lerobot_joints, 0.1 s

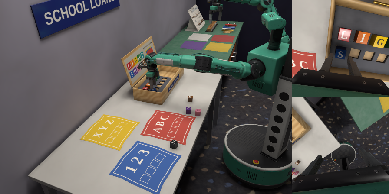R joints 148 4 -128 59 -28 101 -139, 577 -31 432, 0 0 -100, 0 -100 0, 110. L joints -29 116 15 69 117 -84 14, 534 706 127, 0 0 -100, 45 -89 0, 42. Torso joints 462. Base. Camera -660 1674 961, 69 -51 -52, -63 -77 -7
{"right_j1.pos": 147.7, "right_j2.pos": 3.9, "right_j3.pos": -127.8, "right_j4.pos": 58.9, "right_j5.pos": -27.8, "right_j6.pos": 101.1, "right_j7.pos": -139.3, "right_grip.pos": 100, "left_j1.pos": -28.9, "left_j2.pos": 116.1, "left_j3.pos": 14.9, "left_j4.pos": 69.1, "left_j5.pos": 117.2, "left_j6.pos": -83.7, "left_j7.pos": 14.1, "left_grip.pos": 38, "t1.pos": 461.7, "forward.pos": 0.0, "left.pos": 0.0, "turn_left.pos": 0.0}

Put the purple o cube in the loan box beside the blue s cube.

{"right_j1.pos": 147.9, "right_j2.pos": 4.0, "right_j3.pos": -127.8, "right_j4.pos": 59.2, "right_j5.pos": -27.7, "right_j6.pos": 101.0, "right_j7.pos": -139.2, "right_grip.pos": 100, "left_j1.pos": -19.6, "left_j2.pos": 113.9, "left_j3.pos": 9.9, "left_j4.pos": 74.3, "left_j5.pos": 114.8, "left_j6.pos": -85.8, "left_j7.pos": 16.5, "left_grip.pos": 49, "t1.pos": 461.3, "forward.pos": 0.0, "left.pos": 0.1, "turn_left.pos": 0.0}
